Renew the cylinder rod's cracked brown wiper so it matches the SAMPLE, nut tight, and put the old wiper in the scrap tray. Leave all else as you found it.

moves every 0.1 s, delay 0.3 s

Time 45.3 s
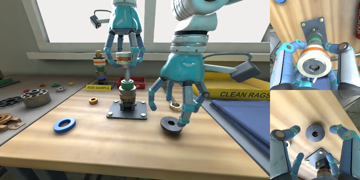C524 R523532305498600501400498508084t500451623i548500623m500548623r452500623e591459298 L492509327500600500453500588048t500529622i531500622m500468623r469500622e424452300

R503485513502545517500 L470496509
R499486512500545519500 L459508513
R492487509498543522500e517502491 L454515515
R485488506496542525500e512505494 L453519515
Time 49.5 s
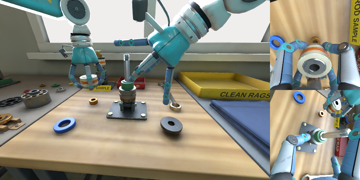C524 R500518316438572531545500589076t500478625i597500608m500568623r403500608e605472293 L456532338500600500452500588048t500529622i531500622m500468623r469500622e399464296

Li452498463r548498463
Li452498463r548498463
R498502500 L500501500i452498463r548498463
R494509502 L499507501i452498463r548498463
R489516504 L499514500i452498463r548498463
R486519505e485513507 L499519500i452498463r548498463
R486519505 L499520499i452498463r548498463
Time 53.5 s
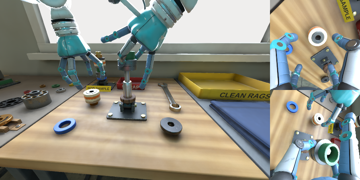C524 R490509320438572531545500589047t500495621i581500620m500555623r421500620e595467297 L456524331514598512496488599095t500554623i554500623m500445623r445500623e389460290

R519473495 L508490482526543493500
R530486492 L513496486528541493500
R535492493 L518497492530538492500
R537497492 L521500496533536492500
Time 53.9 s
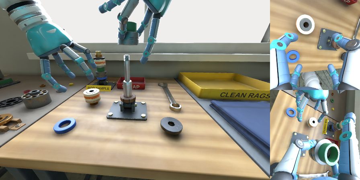C524 R493494320438572531545500589047t500495621i581500620m500555623r424500622e596458296 L458519321538589526554456572095t500554623i554500623m500445623r445500623e375460278

R536498491 L524501500536534491500
R536498491 L525502501536531491500e500522501
R536498492e531497472 L525503502536526491500e502526503
R533498492 L523505503529519493500e505529506
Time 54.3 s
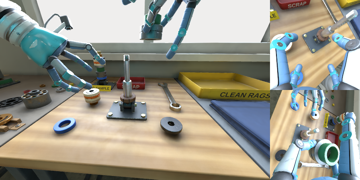C524 R508492317438572531545500589047t500495621i581500620m500555623r424500622e610457288 L467518319564568536571430506095t500554623i554500623m500445623r445500623e368466272

R529498492t500530472m500438474 L520510504517511496500
R521498495 L514510504508504498500
L507505502503501499500
R501497498 L501500500
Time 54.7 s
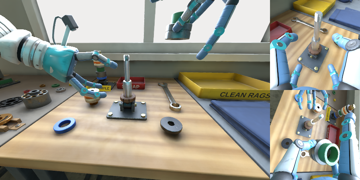C524 R522492314438572531545500589047t500495621i581500620m500555623r424500622e623456277 L478520320583543536556434450095t500554623i554500623m500445623r445500623e368477273

hold
hold
L509504502
L518510506
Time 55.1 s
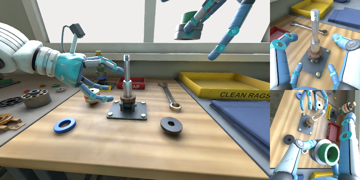C524 R526492313438572531545501589047t500495621i581500620m500555623r424500622e627456272 L480522321584540536554436446095t500554623i554500623m500445623r445500623e371483275

R500498500501500500500 L523513509
Rt500530473 L524513509
L522512508
L517509506
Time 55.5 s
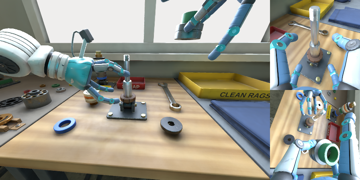C524 R526492313438572531545501589047t500495621i581500620m500555623r424500622e627456272 L485526323584541536554435446095t500554623i554500623m500445623r445500623e374487278

L509504503
hold
hold
hold
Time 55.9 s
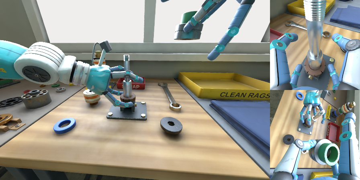C524 R526492313438572531545500589047t500495621i581500620m500555623r424500622e627456272 L494531327584541536554435446095t500554623i554500623m500445623r445500623e382495283

hold
Lt500489500i491500500m500509500r508500500
Lt500486500i488500500m500512500r512500500
Li488500500m500512500r512500500
Lt500495500i495500500m500505500r510500500
Rt500529474m500439474 Lt500498500i495500500m500501500r501500500
Lt500498500i494500499m500507499r506500499
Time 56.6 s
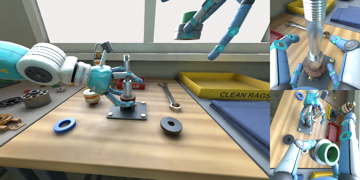C524 R526492313438572531545500589047t500495621i581500620m500555623r424500622e627456272 L494531327584541536554435446081t500546623i548500623m500452623r451500623e382496283

Lt500484497i475500494m500527494r525500494
Lt500471490i459500482m500544482r544500482
Lt500471488i461500480m500546478r547500478
Lt500513503i518500505m500503500r503500500
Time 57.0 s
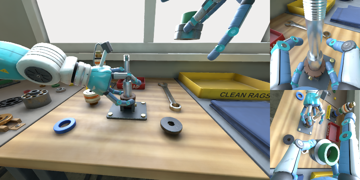C524 R526492313438572531545500589047t500494621i581500620m500555623r424500622e627456272 L494531327584541536554435446071t500540623i540500623m500456623r456500623e382496283

Lt500524507i527500507m500502501r504500500
Lt500525506i531500507r505500500
Lt500509502i514500502m500505501r507500500
Lt500499500i501500500m500507500r508500500
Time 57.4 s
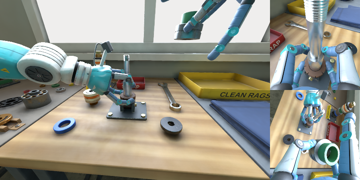C524 R526492313438572531545500589047t500494621i581500620m500555623r424500622e627456272 L494531327584541536555435447046t500520617i517500617m500460622r458500623e382495283

Lt500497500m500508500r508500500
Lm500509500r509500500
Li498500500m500510499r510500499
Lm500510499
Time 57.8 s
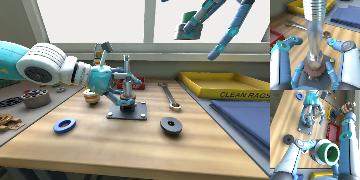C524 R526492313438572531545500589047t500494621i581500620m500555623r424500622e627456272 L494531327584541536554435446070t500540623i542500623m500457624r457500624e382496283

L501492499m500511498r511500498
L501480500m500512498r512500498
L500468500r513500498e498474506
L500459499m500513498
